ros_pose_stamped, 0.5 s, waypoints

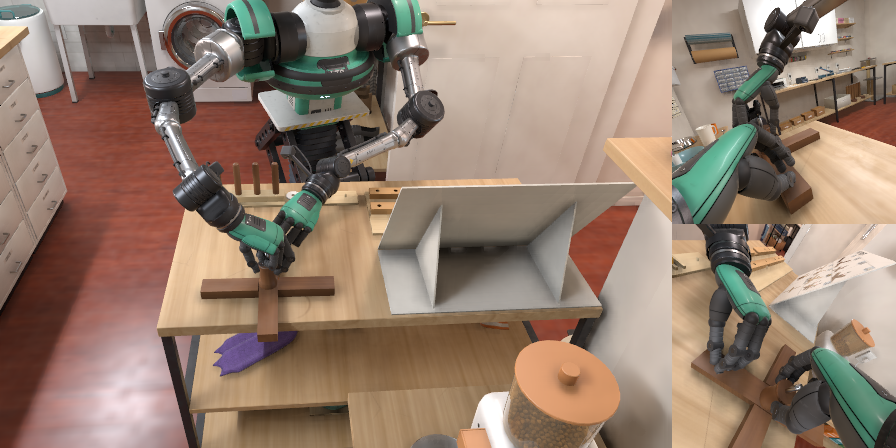R 591 -359 64, -1 -1 -100, 32 95 -1, 22, tips 15 30 124, 24 66 125, 7 68 125, -10 40 64, -21 39 57. L 499 -322 38, 5 -62 -78, -76 49 -43, 4, tips 16 -38 124, 24 -57 125, 6 -57 125, -10 -40 66, -22 -39 59. Base. Camera 1338 -581 757, -71 35 -61, 42 91 3
right_pose: {position: {x: 0.5907, y: -0.3594, z: 0.0644}, orientation: {x: -0.164, y: -0.986, z: 0.004, w: 0.004}}
right_gripper: {position: 0.0224}
right_thumb: {thumb_x: 0.0154, thumb_y: 0.0296, thumb_z: 0.1236}
right_index: {index_x: 0.0241, index_y: 0.0662, index_z: 0.1249}
right_middle: {middle_x: 0.0066, middle_y: 0.0677, middle_z: 0.1246}
right_ring: {ring_x: -0.0097, ring_y: 0.0401, ring_z: 0.0636}
right_little: {little_x: -0.0212, little_y: 0.0391, little_z: 0.0574}
left_pose: {position: {x: 0.4989, y: -0.3221, z: 0.0379}, orientation: {x: 0.402, y: -0.854, z: 0.308, w: 0.118}}
left_gripper: {position: 0.0043}
left_thumb: {thumb_x: 0.0156, thumb_y: -0.0377, thumb_z: 0.1243}
left_index: {index_x: 0.0240, index_y: -0.0570, index_z: 0.1252}
left_middle: {middle_x: 0.0061, middle_y: -0.0569, middle_z: 0.1254}
left_ring: {ring_x: -0.0097, ring_y: -0.0403, ring_z: 0.0661}
left_little: {little_x: -0.0215, little_y: -0.0391, little_z: 0.0593}
base: {forward: 0.0000, left: 0.0000, turn_left: 0.000}

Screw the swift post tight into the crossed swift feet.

right_pose: {position: {x: 0.5908, y: -0.3581, z: 0.0639}, orientation: {x: -0.581, y: -0.814, z: 0.003, w: 0.005}}
right_gripper: {position: 0.0065}
right_thumb: {thumb_x: 0.0178, thumb_y: 0.0535, thumb_z: 0.1145}
right_index: {index_x: 0.0215, index_y: 0.0524, index_z: 0.1213}
right_middle: {middle_x: 0.0059, middle_y: 0.0552, middle_z: 0.1200}
right_ring: {ring_x: -0.0097, ring_y: 0.0401, ring_z: 0.0589}
right_little: {little_x: -0.0209, little_y: 0.0401, little_z: 0.0530}
left_pose: {position: {x: 0.4992, y: -0.3221, z: 0.0293}, orientation: {x: 0.404, y: -0.855, z: 0.304, w: 0.117}}
left_gripper: {position: 0.0191}
left_thumb: {thumb_x: 0.0096, thumb_y: -0.0228, thumb_z: 0.1268}
left_index: {index_x: 0.0242, index_y: -0.0565, index_z: 0.1252}
left_middle: {middle_x: 0.0060, middle_y: -0.0571, middle_z: 0.1255}
left_ring: {ring_x: -0.0097, ring_y: -0.0404, ring_z: 0.0662}
left_little: {little_x: -0.0212, little_y: -0.0391, little_z: 0.0597}
